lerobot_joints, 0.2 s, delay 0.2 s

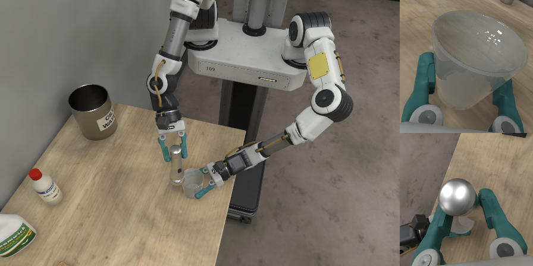R joints -21 27 -25 118 -78 -30 -119, 543 -114 245, 61 36 -71, 51 -86 0, 29. L joints 24 97 42 92 117 39 -27, 508 -73 37, 60 -76 -25, -79 -62 0, 68. Torso joints 812. Camera 974 65 919, -60 -16 -78, -27 96 1
{"right_j1.pos": -21.5, "right_j2.pos": 27.5, "right_j3.pos": -24.6, "right_j4.pos": 117.6, "right_j5.pos": -77.7, "right_j6.pos": -30.3, "right_j7.pos": -119.0, "right_grip.pos": 40, "left_j1.pos": 24.4, "left_j2.pos": 97.1, "left_j3.pos": 41.7, "left_j4.pos": 92.2, "left_j5.pos": 117.5, "left_j6.pos": 38.6, "left_j7.pos": -27.0, "left_grip.pos": 94, "t1.pos": 812.2}

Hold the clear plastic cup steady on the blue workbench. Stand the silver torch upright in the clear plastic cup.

{"right_j1.pos": -25.0, "right_j2.pos": 24.0, "right_j3.pos": -22.8, "right_j4.pos": 124.9, "right_j5.pos": -70.3, "right_j6.pos": -30.0, "right_j7.pos": -128.5, "right_grip.pos": 27, "left_j1.pos": 24.4, "left_j2.pos": 97.1, "left_j3.pos": 41.6, "left_j4.pos": 92.1, "left_j5.pos": 117.5, "left_j6.pos": 38.4, "left_j7.pos": -27.0, "left_grip.pos": 86, "t1.pos": 812.2}
